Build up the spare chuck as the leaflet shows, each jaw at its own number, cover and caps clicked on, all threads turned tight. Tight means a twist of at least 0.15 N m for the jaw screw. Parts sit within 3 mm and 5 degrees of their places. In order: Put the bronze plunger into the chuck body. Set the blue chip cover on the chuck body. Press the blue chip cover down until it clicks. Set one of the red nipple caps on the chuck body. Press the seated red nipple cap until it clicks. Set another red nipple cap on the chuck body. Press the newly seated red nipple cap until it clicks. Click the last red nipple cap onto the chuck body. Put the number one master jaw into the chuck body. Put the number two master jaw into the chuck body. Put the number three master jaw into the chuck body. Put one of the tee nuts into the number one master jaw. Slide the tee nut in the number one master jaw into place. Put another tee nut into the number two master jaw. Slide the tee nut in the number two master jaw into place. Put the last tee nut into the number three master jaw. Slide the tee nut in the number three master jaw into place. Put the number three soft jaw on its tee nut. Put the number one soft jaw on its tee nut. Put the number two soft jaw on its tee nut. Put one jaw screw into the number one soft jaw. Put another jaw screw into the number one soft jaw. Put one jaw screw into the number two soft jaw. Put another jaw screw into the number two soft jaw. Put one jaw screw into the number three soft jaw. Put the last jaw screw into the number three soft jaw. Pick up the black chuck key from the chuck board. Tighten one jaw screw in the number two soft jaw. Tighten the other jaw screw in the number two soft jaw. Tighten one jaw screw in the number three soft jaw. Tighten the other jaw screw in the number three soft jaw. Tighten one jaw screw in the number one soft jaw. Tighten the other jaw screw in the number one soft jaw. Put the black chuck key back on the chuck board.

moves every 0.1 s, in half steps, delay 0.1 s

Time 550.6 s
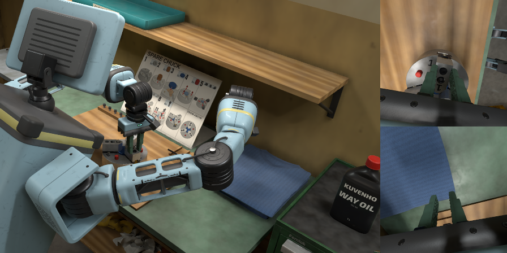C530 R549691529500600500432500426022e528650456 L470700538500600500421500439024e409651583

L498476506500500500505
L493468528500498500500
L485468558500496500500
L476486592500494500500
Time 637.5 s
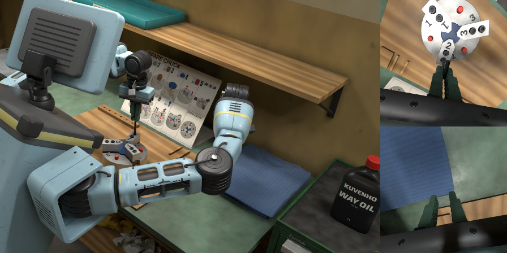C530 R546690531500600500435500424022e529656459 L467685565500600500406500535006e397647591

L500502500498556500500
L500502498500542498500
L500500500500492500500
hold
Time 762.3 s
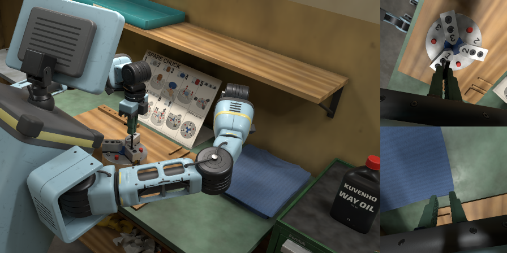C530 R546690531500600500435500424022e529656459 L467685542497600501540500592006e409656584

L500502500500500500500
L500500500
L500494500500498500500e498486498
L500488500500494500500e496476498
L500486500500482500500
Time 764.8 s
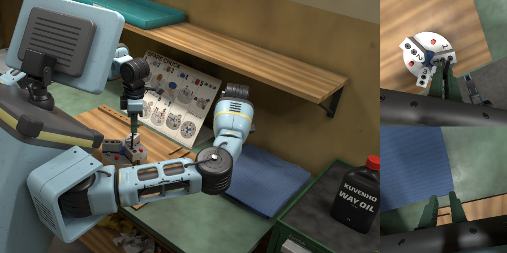C530 R546690531500600500435500424022e529656459 L468682542503600501530500405006e401632581

L498500502500382500500e494468482
L498500502500382500500
L496500502500384500500
L496502502500406500500e500496496
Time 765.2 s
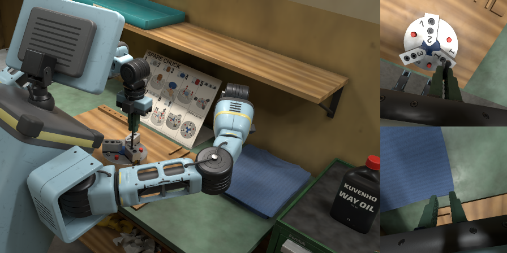C530 R546690531500600500435500424022e529656459 L468682542501600503593500464006e400625578

L498504502500432500500e502510506
L500506500500464500500
L500508500
L500506500500506500500
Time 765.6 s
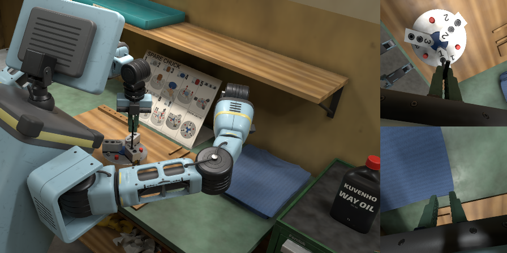C530 R547690532500600500435500424022e529656459 L468683543500600503599500516006e400625577

L500504500500514500500
hold
L500500500500504500500
hold
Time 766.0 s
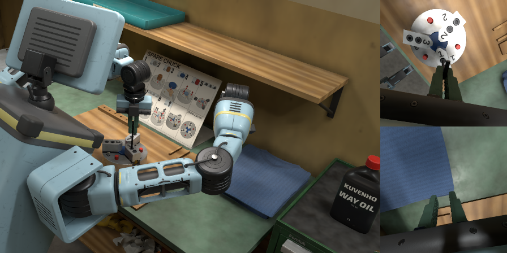C530 R546690531500600500435500424022e529656459 L468684543500600503599500510006e400626578

hold
L502500500500548500500
L502500498500596500500
L504500498500614500500e506530516
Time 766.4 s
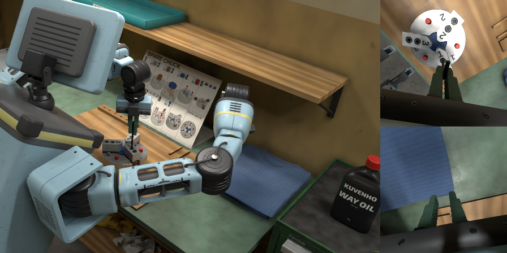C530 R546690531500600500435500424022e529656459 L468684543500600503600500496006e401628579

L504502498498616500500
L502502498498616500500e504528514
L502502496500616500500
L500502496500616500500
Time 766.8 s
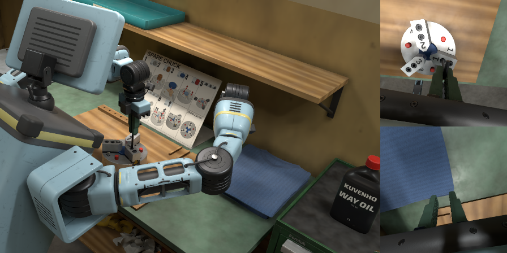C530 R546690531500600500435500424022e529656459 L468684542502600501562500421006e402634582

L500502496500616500500e506528510
L500502496498616500500
L498502496500616500500e506524506
L498502496500616500500
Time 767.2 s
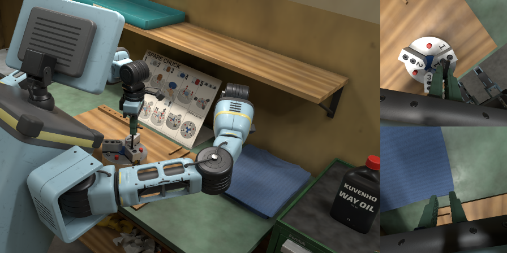C530 R546690531500600500435500424022e529656459 L468684542503600499480500402006e403641584

L498502496500614500500
L496502498500616500500e508522502
L496502498498616500500
L496502500500616500500e508518500
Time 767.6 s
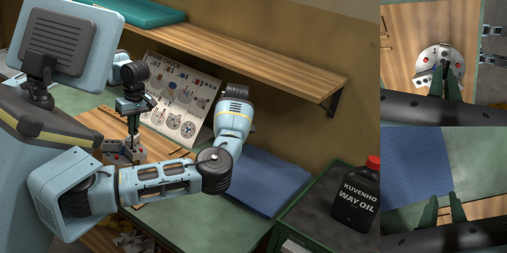C530 R547690531500600500435500424022e529656459 L468685541501600497412500453006e405646585

L496502500500616500500
L496500502500614498500
L498502502500616500500e508516498
L498502502500616500500
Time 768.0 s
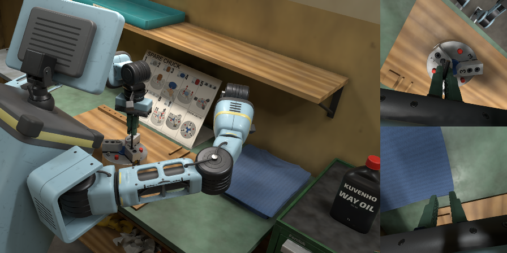C530 R547690531500600500435500424022e529656459 L467685541499600497407500536006e407651585

L498502502500616500500
L498502504500616500500e506514498
L500502504498616500500
L500502504498616500500e502510500
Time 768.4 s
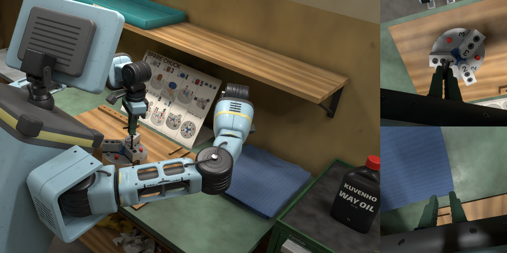C530 R546690531500600500435500424022e529656459 L467685542497600499468500595006e408654584

L500502502500608498500
L500502502500568498500
hold
hold
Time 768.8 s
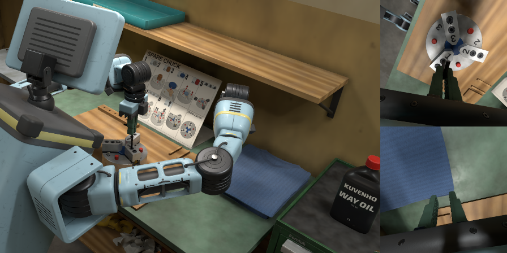C530 R546690531500600500435500424022e529656459 L467685542497600501539500592006e409656584

hold
L500494500500498500500e498484498
L500488500500494500500e496476498
L500486500500484500500e496478498
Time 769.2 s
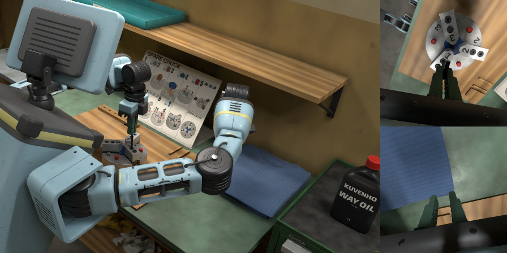C530 R546690531500600500435500424022e529656459 L467685543497600501540500592006e409655584

L500490500500468500500
L500494498500432500500
L500500496500398500500
L500500496500384502500e494482500
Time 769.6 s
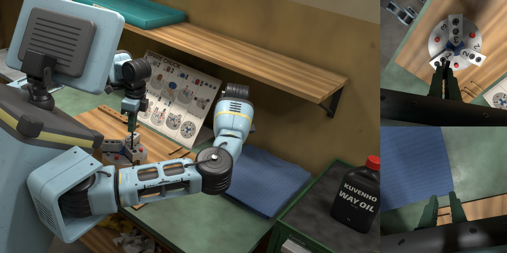C530 R546690531500600500435500424022e529656459 L467682542497600500512500599006e408651584

L500500496500382502500
L502498498500380500500
L502500498500382500500e490480502
L504500498500382500500
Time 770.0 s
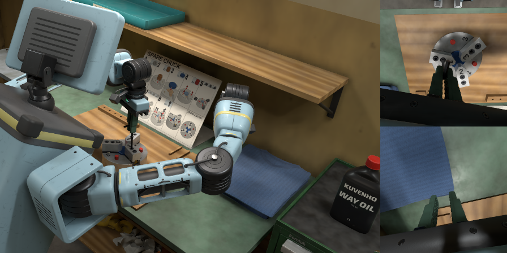C530 R546690531500600500435500424022e529656459 L467682541498600498431500572006e407648584

L504500496500380500500
L502502498500380500500e494480498
L502500500500382502500
L504498500500382502500e490474496
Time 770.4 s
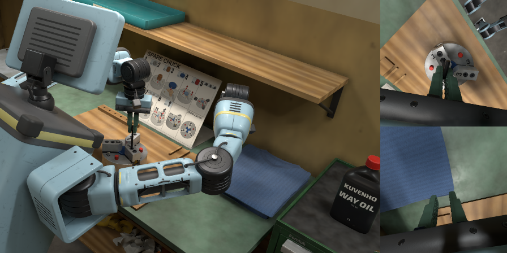C530 R547690531500600500435500424022e529656459 L468683541501600497400500491006e405644585

L504500502500382500500
L502500502500380500500e490470494
L502500502500380500500
L502500504500382500500e492470490
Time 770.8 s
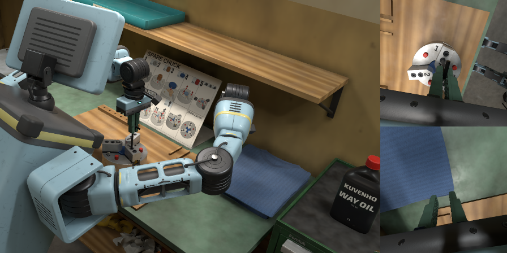C530 R547690531500600500435500424022e529656459 L468683541503600498444500417006e403638584

L500502504500382500500
L500500504500380500500e492466486
L500498502500380500500
L498498502500380500500e494466482
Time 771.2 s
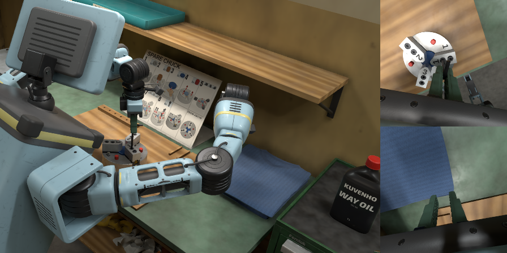C530 R547690531500600500435500424022e529656459 L468683542503600501530500405006e401631581

L498500504500382500500
L496500504500382500500e494468480
L496502502500386500500
L498502500500406500500e500496496
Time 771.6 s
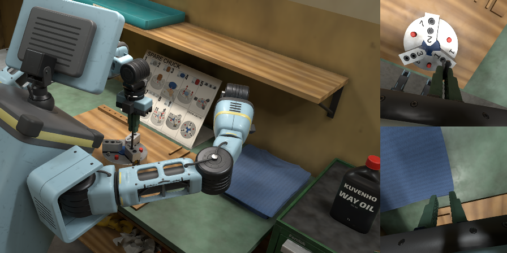C530 R546690531500600500435500424022e529656459 L468683543501600503593500464006e400624577

L498504500500432500500e504512506
L498506502500462500500
L500506500
L500506498500506500500
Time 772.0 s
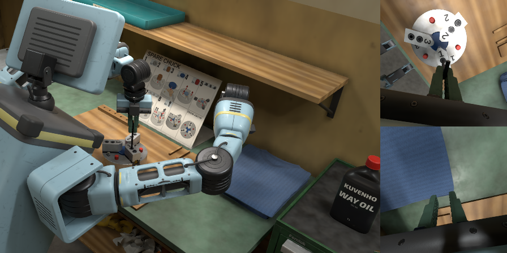C530 R547690532500600500435500424022e529656459 L467684543499600503599500516006e400624577

L500504500500514500500
L500500500500512500500
L500500500
hold
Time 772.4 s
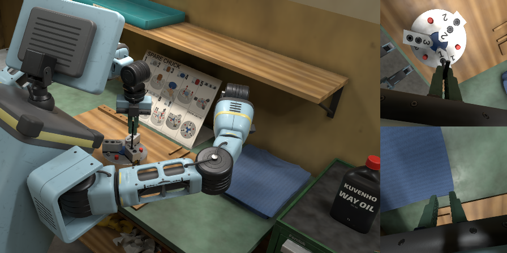C530 R547690531500600500435500424022e529656459 L467684543500600503599500510006e400625577

hold
L502500500498548500500
L504500498498596500500
L504502498500614500500e506530516
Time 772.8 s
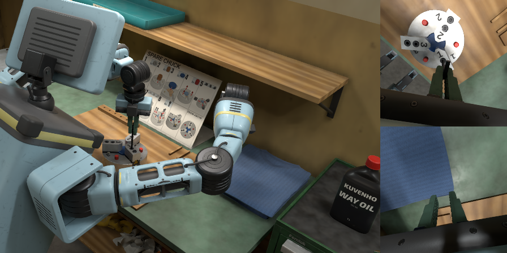C530 R546690531500600500435500424022e529656459 L468684543500600503599500485006e400627578

L504502498500614500500
L502502498500616500500
L502502496498616500500e504528514
L500502496498616500500
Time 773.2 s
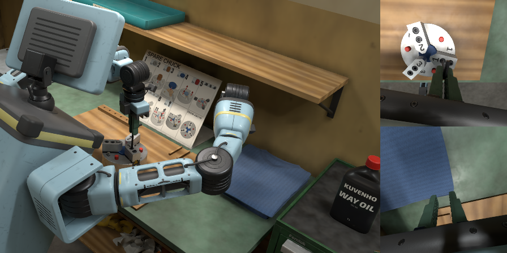C530 R546690531500600500435500424022e529656459 L468684542503600502553500415006e402634582

L500502496500616500500
L500502496500616500500e506530510
L498502496500616500500
L498502496500616500500e506524506
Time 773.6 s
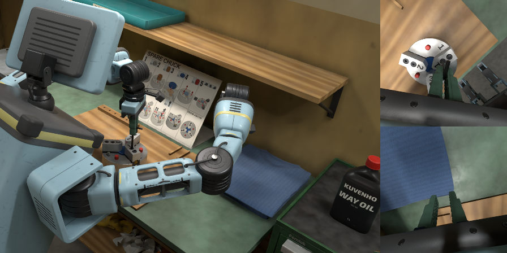C530 R546690531500600500435500424022e529656459 L468685541503600499469500405006e403640584

L498502496500616500500
L496502498498616500500
L496502498498616500500e508522502
L496502498500616500500
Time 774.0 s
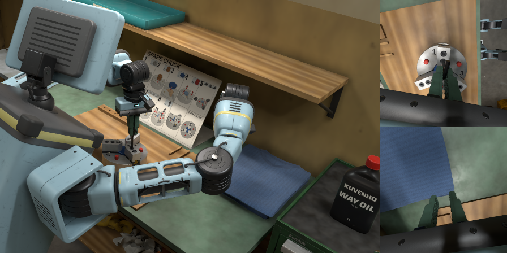C530 R546690531500600500435500424022e529656459 L468685541502600497407500462006e405646585

L496502500500616500500
L496504502500616500500e510518498
L496504502500616500500
L498502502500616500500
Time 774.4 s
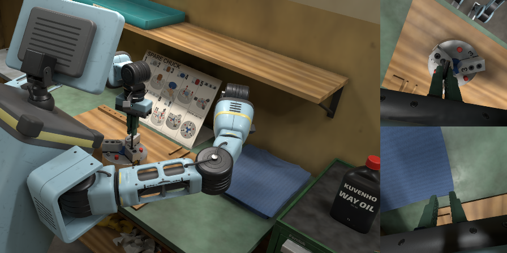C530 R547690531500600500435500424022e529656459 L467685541499600497411500547006e407650585

L498502504500616500500e506512498
L498502504500614500500
L498502504500616500500
L500502504500616500500e506514498
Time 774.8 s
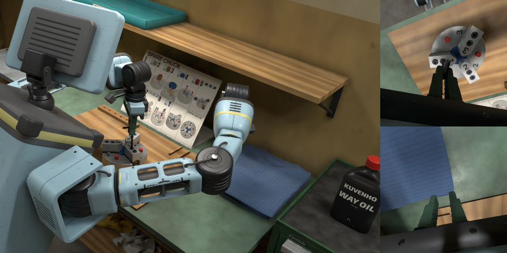C530 R546690531500600500435500424022e529656459 L467685542497600499479500598006e408653585

L502502504500608500500
L500502502500568500500
L500502500500524500500
L500502500
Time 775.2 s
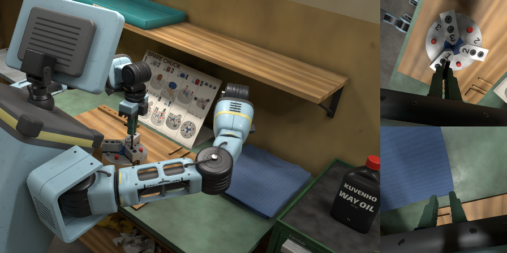C530 R546690531500600500435500424022e529656459 L467685542497600501540500592006e409655584

hold
L500500500
L500494500500498500500e498484498
L500488500500494500500e496476498
L500486500500484500500e496478498
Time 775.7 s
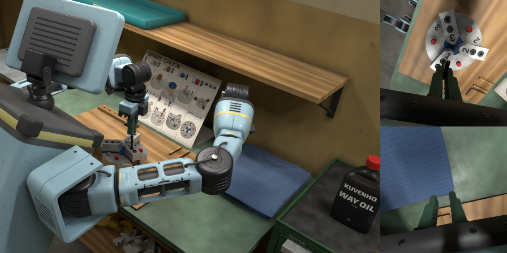C530 R547690531500600500435500424022e529656459 L467685542497600501540500592006e409654584

L500490498500468500500
L500494498500432500500
L500498498500398500500e494490502
L500500498500384500500
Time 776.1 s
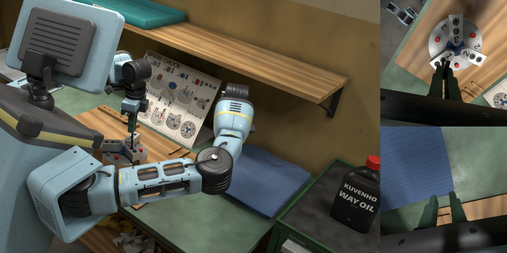C530 R546690531500600500435500424022e529656459 L467683542497600500513500599006e408651584

L500500496500380500500e492484502
L502500496500380500500
L502500496500382500500e492478500
L502500498500382502500
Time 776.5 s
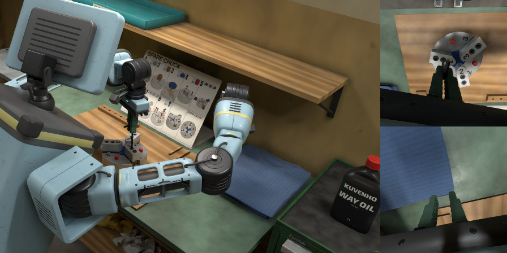C530 R546690531500600500435500424022e529656459 L467683541498600498431500573006e407648584

L502500498500380502500e492476498
L504502500500382500500
L504498500500382500500e488472498
L502500500500380500500
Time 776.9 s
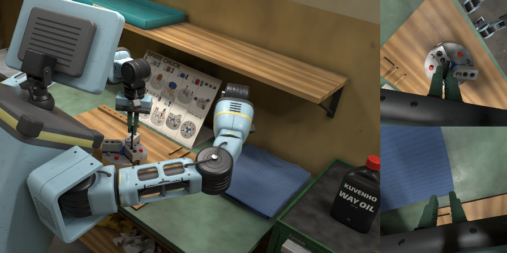C530 R546690531500600500435500424022e529656459 L468683541500600497400500492006e405643584

L502500502500380500500
L502500502500380500500e490472494
L502500502500382502500
L502500502500382500500e492468488
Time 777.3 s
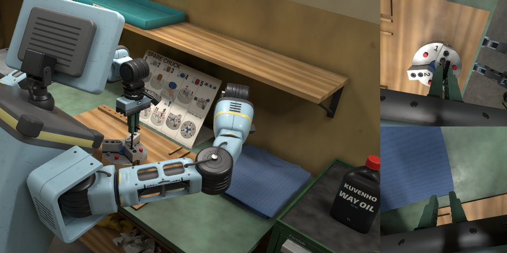C530 R546690531500600500435500424022e529656459 L468683541503600498444500417006e402638583

L502500504500382500500
L500498504500380500500e490466486
L500500502500380500500
L498500502500380500500e494466482
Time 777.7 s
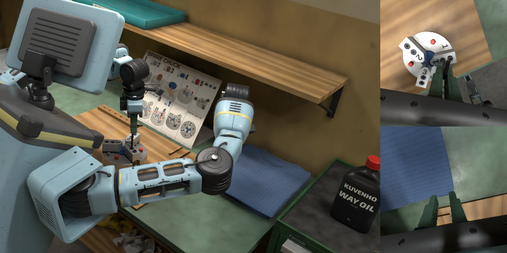C530 R547690531500600500435500424022e529656459 L468683542503600501530500404006e401631581

L498500502500380500500
L498500502500382500500e494466478
L498500502500386500500
L496500502500406500500e500496496
